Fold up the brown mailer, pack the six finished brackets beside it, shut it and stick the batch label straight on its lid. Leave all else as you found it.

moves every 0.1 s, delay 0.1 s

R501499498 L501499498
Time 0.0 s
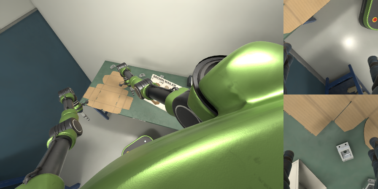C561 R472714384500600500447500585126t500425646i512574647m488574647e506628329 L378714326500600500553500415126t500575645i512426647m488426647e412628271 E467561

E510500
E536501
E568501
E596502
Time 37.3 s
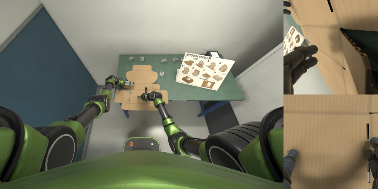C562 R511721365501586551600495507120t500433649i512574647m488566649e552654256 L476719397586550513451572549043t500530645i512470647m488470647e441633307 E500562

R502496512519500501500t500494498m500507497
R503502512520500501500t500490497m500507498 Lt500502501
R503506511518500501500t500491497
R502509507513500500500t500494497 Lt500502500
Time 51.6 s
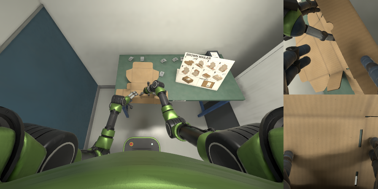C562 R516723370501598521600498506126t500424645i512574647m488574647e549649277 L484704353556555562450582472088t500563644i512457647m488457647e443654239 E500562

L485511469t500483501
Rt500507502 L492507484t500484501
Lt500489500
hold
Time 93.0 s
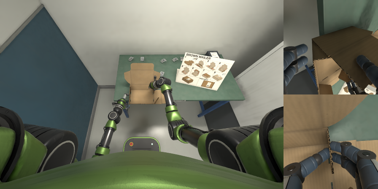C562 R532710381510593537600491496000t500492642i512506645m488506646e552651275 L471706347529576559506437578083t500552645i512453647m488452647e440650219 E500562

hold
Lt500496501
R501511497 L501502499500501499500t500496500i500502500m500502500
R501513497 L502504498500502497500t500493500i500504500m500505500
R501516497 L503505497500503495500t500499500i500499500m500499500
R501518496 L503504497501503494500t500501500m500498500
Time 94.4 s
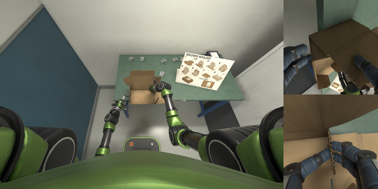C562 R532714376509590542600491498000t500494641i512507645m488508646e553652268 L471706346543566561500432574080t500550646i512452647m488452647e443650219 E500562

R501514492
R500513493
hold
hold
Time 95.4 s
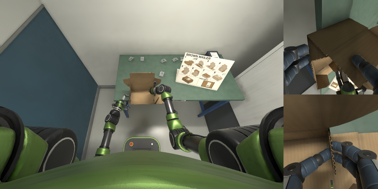C562 R532715375509588547600491498000t500495640i512508646m488508646e554653264 L472706346543564564499430571070t500544646i512456647m488457647e443650219 E500562

L501501504508499501500t500480495i500516497m500517497
L501501505509500501500t500491498i500509499m500510499
L501500506511501500500t500504502i500498501m500499501
L501501506513502500500t500510504i500494502m500495502
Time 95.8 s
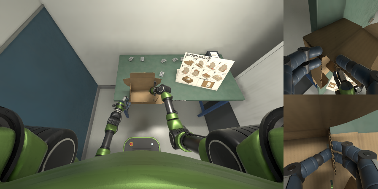C562 R532715375509588547600491498000t500495640i512508646m488508646e554653264 L472706347542557571498423564022t500517640i512478643m488477644e442650219 E500562

L501501507515502500500t500519506i500486503m500487503
L501502507516502500500t500519504m500487502
L501501505512502499500t500516503m500488501
Lt500511501m500492500
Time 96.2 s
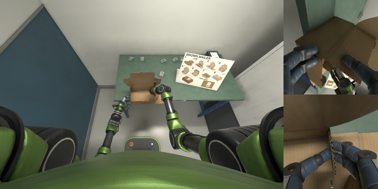C562 R532715375509588547600491498000t500495640i512508646m488508646e554653264 L472706348543545578499413550048t500532645i512467646m488467646e443651223 E500562

hold
L501501502500500500500t500502500m500498500
Lt500491499i500505499m500506500
Lt500480496i500512497m500515498
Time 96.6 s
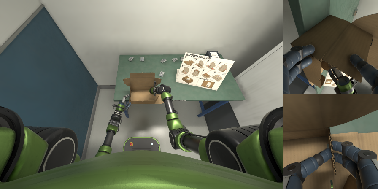C562 R532715375509588547600491498000t500495640i512508646m488508646e554653264 L472706349544540580498411545063t500542646i512464647m488460646e444652225 E500562

Lt500471492i500520495m500523496
Lt500477493i500515497
Lt500491498i500504500m500512498
Lt500503502i500496502m500505500
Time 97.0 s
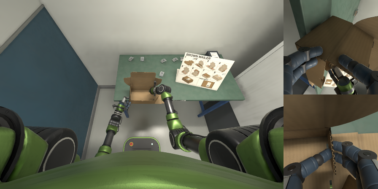C562 R532715375509588547600491498000t500495640i512508646m488508646e554653264 L472706349544540580498411545025t500519640i512481643m488472645e444652225 E500562

Lt500507503i500492502m500502500
L502500503t500514504i500488502m500495501
Lt500519504i500485502m500489502
Lt500517503i500487502m500488502
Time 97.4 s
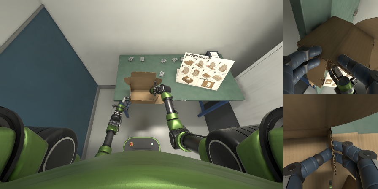C562 R532715375509588547600491498000t500496640i512508646m488508646e554653264 L472706349544540580498411545032t500523643i512474645m488473645e444652225 E500562

Lt500514502i500492501m500489502
Lt500510500m500493500
Lm500495500
Lt500505500i500497500m500496500
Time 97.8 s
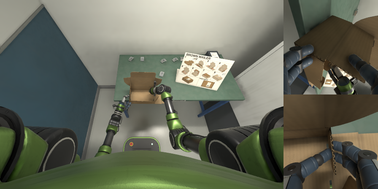C562 R532715375509588547600491498000t500496640i512508646m488508646e554653264 L472706349544540580498411545065t500542646i512462647m488459647e444652225 E500562

L500499502502502499500m500497500
L500498502504505497500t500503500i500496499m500497499
L499498503505508496500i500497500
L499498503506509495500t500499500i500502500m500501500
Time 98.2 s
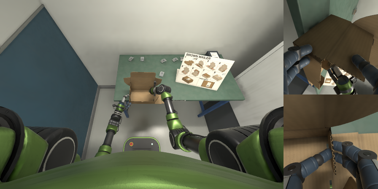C562 R532715375509588547600490498000t500496640i512508646m488508646e554653264 L472705349546538580498410543071t500546646i512460647m488455647e444652226 E500562

L500499502504507496500t500493500i500506500m500506500
hold
L501500501501502499500t500493500i500504500m500507500
L501500502t500493499m500508500
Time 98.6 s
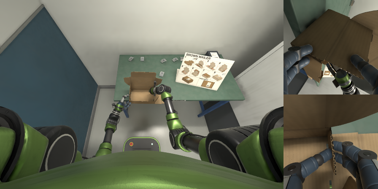C562 R532715375510588547600490498000t500496640i512509646m488508646e554653264 L472705349555532578497408539066t500542645i512462646m488457646e446653230 E500562

Lt500493499i500502500
Lm500507500
Lt500500501i500499500m500504500
Lt500502501i500498500m500502500
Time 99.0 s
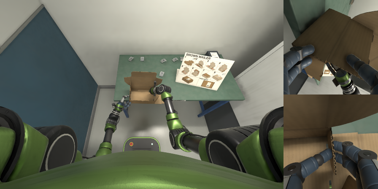C562 R532715375509588547600491498000t500496640i512509646m488508646e553653264 L472705349556531577497408539056t500535645i512464646m488460646e446653230 E500562

Lt500504500i500497500m500501500
L500502502t500504500i500497500
L499505501500500498500t500504500i500497500m500499500
L498508501500500496500i500497500
L497510501500500495500t500502500i500497500
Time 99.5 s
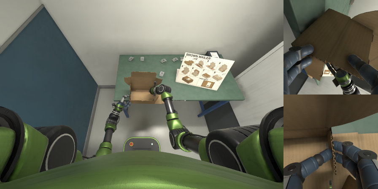C562 R532715375509588547600491498000t500496640i512509646m488508646e554653264 L472705349556531577497408539061t500539645i512462646m488459646e446653231 E500562

L498509501501501498500
L501503502502506504500t500502500i500497500m500499500
L504498502504510510500t500504500i500496500m500497500
L506496503504512514500t500505500i500496500
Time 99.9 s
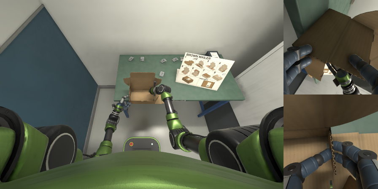C562 R532715375510588547600490498000t500496640i512509646m488508646e554653264 L471708349558528576495408538065t500541645i512460646m488459646e447654234 E500562

L508496503503510517500t500506500i500496500m500496500
L509498502501507519500
L510500502500505520500t500504500m500497500
L510502502499504520500
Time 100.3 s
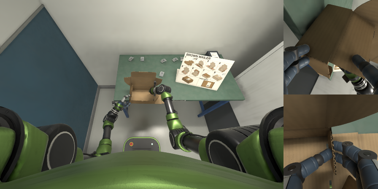C562 R532715375510588547600490498000t500496640i512509646m488508646e554653264 L473706350561536571516407534074t500547645i512455646m488455646e447654234 E500562

L510503503498505520500
L510504503497506519500
L508504503496506517500t500499501m500500501
Lm500501501
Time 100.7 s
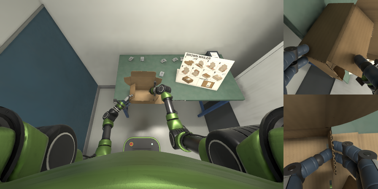C562 R532715375510588547600490498000t500496640i512509646m488508646e554653264 L476707350554552566541415534079t500549645i512455646m488452646e447653232 E500562

L503502502m500500501
Lt500496500i500503500m500504500
Lt500490499i500507500m500508499
Lt500485499i500511500m500513499
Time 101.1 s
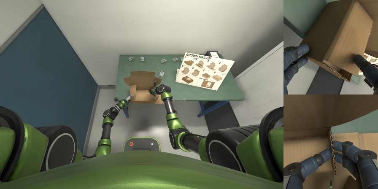C562 R532715375510588547600490498000t500496640i512509646m488508646e554653264 L477708350552557564547419534076t500548646i512456646m488452647e447653232 E500562

Li500507500
Lt500492500i500504500m500508500
Lt500498500i500501500m500504500
L502501502500501501500t500496500i500508500m500507500
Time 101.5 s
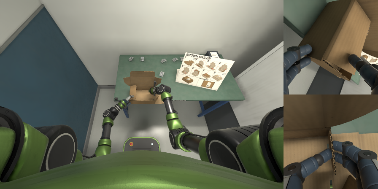C562 R532715375510588547600490498000t500496640i512509646m488508646e554653264 L477708350552557564548419534063t500539645i512460646m488458646e447653232 E500562

L504503503496504505500t500498500i500506500m500506500
L505505504492507510500t500499500i500503500m500504500
L506507505489509514500t500502500i500499500m500501500
L506507505487510516500t500501500i500501500m500503500
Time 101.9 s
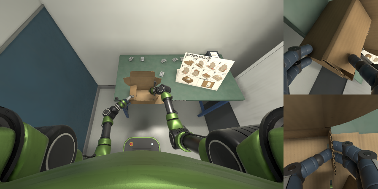C562 R532715375510588547599490498000t500496640i512509646m488508646e554653264 L477709350551562560553423535061t500539645i512461647m488460647e447653232 E500562

L505507505486510516500t500496500i500503500
L505507505485509516500t500492500i500505500m500504500
L504507505485507516500
L503508504485505516500
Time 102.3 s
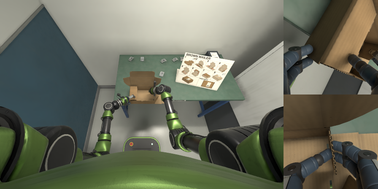C562 R532715375510588547600490498000t500496640i512508646m488509647e554653264 L478711351544578544569439539058t500537645i512462647m488462647e446654237 E500562

L502508504485503516500m500502500
L502508503485502516500t500499500
L502508503485500515500t500499500
L501508502485499515500
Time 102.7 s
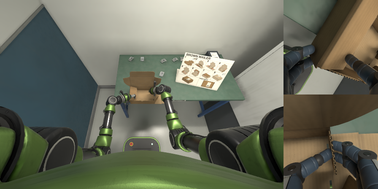C562 R532715375510588547600490498000t500496640i512508646m488509647e554653264 L478713352530591528581460544052t500534645i512465647m488465646e445655244 E500562

L500507502486497514500t500494499i500505499m500504499
L499506501487496514500
L499506501488495513500m500504500
L499506501488494512500t500495500i500503500m500503500
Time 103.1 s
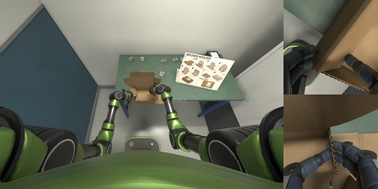C562 R532715375509588547600490498000t500496640i512508646m488509647e553653264 L478715352513598513584482551047t500532645i512468646m488468646e445655251 E500562

L498506501488493512500t500495500i500503500
L498505501488492512500i500503500m500503500
L498505500488492512500t500496500i500503500m500503500
L499504500489491512500t500496500i500503500m500503500
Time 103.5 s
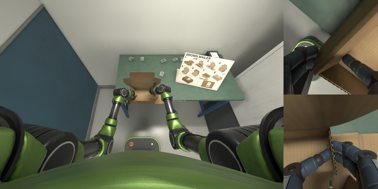C562 R531715375509588547600490498000t500496640i512508646m488509647e553653264 L477717352499600499581502558040t500528644i512472646m488470646e447654258 E500562

L498504499490487511500t500496500m500503500
L498503499491483511500t500496500i500502500
L497503500492480510500t500495499i500502500m500502500
L497503500493480509500i500502500m500502500
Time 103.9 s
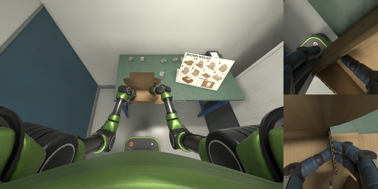C562 R531715375509588547600490498000t500496640i512508646m488509647e553653264 L476718351486598486571519568035t500526645i512474646m488474646e449653264 E500562

L497503500495485507500i500502500
hold
Lt500494499i500502500m500502500
Lt500493499i500503500m500503500
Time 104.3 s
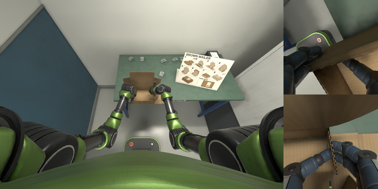C562 R531715375509588547600490498000t500496640i512508646m488509647e553653264 L476718351482596477555529578033t500526645i512476646m488475646e450653268 E500562

Lt500492498m500503499
Lt500491498i500504499m500503499
Lt500489498i500504499m500504499
Li500505499
Lt500488497m500503499
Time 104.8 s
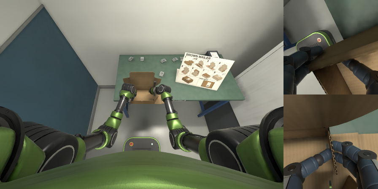C562 R531715375509588547600490498000t500496640i512508646m488509647e553653264 L476718351482596477555529578029t500525645i512478646m488479645e451653268 E500562

Lt500486496i500507498m500503499
Lt500485496i500507498m500504499
L498501499i500508498
L500500500500500500500t500484495m500504499
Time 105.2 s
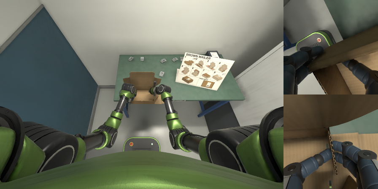C562 R531715375509588547600490498000t500496640i512508646m488509647e553653264 L476718351482596477555529578026t500524645i512479646m488482644e451653268 E500562

L501500500t500484495i500509497m500505499
Lt500484495i500511497m500506499
L499501501499505501500t500486495i500510497m500505499
L498501502499511501500t500488496m500504499
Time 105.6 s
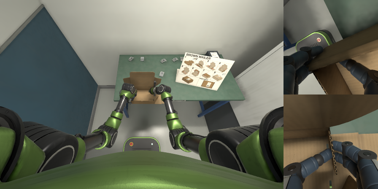C562 R532715375509588547600490498000t500496640i512508646m488509647e553653264 L476718351482596477555529578022t500520644i512479646m488483644e451653268 E500562

L497501503498517501500i500509497m500503499
L497501504498519500500t500490497i500510497m500504499
L497502504499519501500
L497502503500519501500t500493498
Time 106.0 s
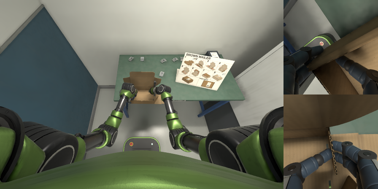C562 R531715375509588547600490498000t500496640i512508646m488509647e553653264 L476718352478595479567530568017t500516643i512479646m488485644e451652270 E500562

L498503503501519502500
L498503503501520502500i500510498
L499503503502520503500m500503500
L499503504502519503500
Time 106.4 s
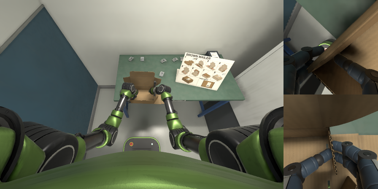C562 R531715375509588547600490498000t500496640i512508646m488509647e553653264 L475719353472595485580532552013t500513643i512481646m488486644e451652270 E500562

L500504504502519504500t500495499
L501504505502519504500t500495499i500510497m500503499
L502504505503520504500i500511497m500504499
L502504505503520503500i500512496
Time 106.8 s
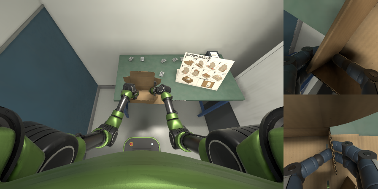C562 R532715375510588547600490498000t500496640i512508646m488509647e553653264 L475719354466594494588534534011t500511642i512481647m488487644e452652270 E500562

L502504505503520503500i500514496
L503504505502520502500t500497500i500515495
L503504505502520502500t500498500m500504499
L503505505502520502500i500517494
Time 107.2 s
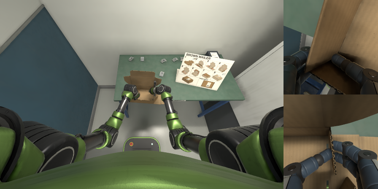C562 R532715375510588547600490498000t500496640i512509646m488509646e554653264 L475720355461592506592538512010t500510642i512478647m488487644e452652269 E500562

L503504505502515501500i500517494m500503499
Li500515495m500503500
Lt500499500
Li500517494
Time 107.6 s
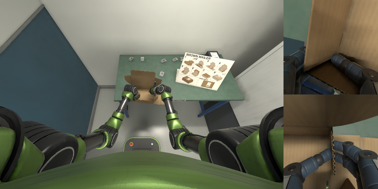C562 R532716375510588547599490497000t500496640i512510646m488508646e554653264 L475720356461592511592539502010t500509642i512477648m488487644e452652269 E500562

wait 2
L503504502501504500500i500510497m500502500
L502504502500502499500t500499500i500501500m500501500
L501504502499498498500t500502500i500499500m500499500
L500504502498495496500t500504500i500498500m500497500
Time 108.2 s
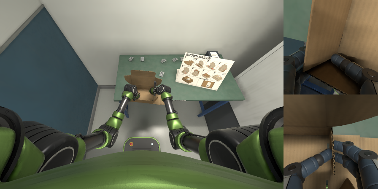C562 R532716375510588547599490497000t500496640i512510646m488508646e554653264 L475720356461592510592539503011t500509642i512476648m488487644e452652269 E500562

L498503502497492496500t500505500i500497499m500496500
L497503502496490495500t500506501i500497499
L496502503495489495500t500506502i500498500m500496501
L496501502495489495500i500501500
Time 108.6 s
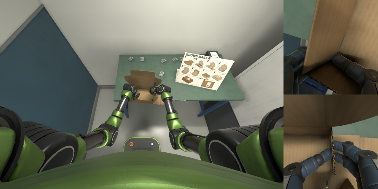C562 R532715375510588547600490498000t500496640i512509646m488509646e553653264 L474720355464593503593535511017t500512642i512473647m488484644e452652271 E500562

L496500502496490496500t500503501m500497501
L497501501497492497500m500499500
L497501501498495498500m500501500
L498501501t500499500
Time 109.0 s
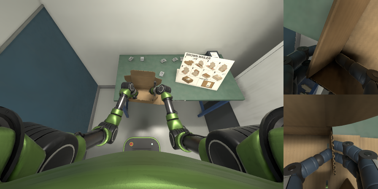C562 R532716375510588547600490498000t500496640i512510646m488509646e553653264 L474721356469595494593531520023t500517643i512473647m488481645e451651273 E500562

hold
Lt500498499
Lt500497499
hold
Lt500505502i500507499m500501502
L499502502
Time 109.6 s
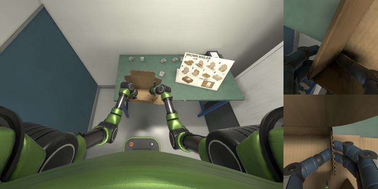C562 R532716375510588547600490498000t500496640i512510646m488509646e553653264 L473721356470595493593531522022t500517643i512474647m488482645e451651273 E500562

Li500507499m500502501
L498502503t500502501i500506500m500504500
L498502503i500505500m500505500
L498502503i500505500
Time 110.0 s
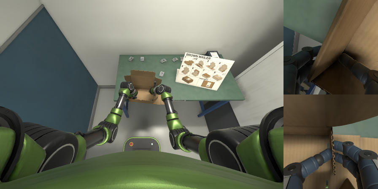C562 R532716375510588547600490498000t500496640i512510646m488509646e553653264 L473721356470595493593531522022t500523645i512482647m488484646e451651274 E500562

L499502503i500505500m500505500
Li500505500m500501500
Li500501500
Lt500488496i500509496m500509496
Lt500477491i500517492m500518492
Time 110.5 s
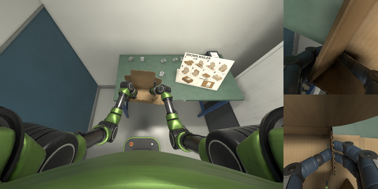C562 R532716375510588547600490498000t500496640i512510646m488509646e553653264 L473721357470595493593530522020t500523645i512486647m488486647e451651275 E500562

Lt500470485i500523488m500524488
Lt500475487i500523489
R499517495498499501500 Lt500479489i500525488m500520490
Lt500480491i500525488
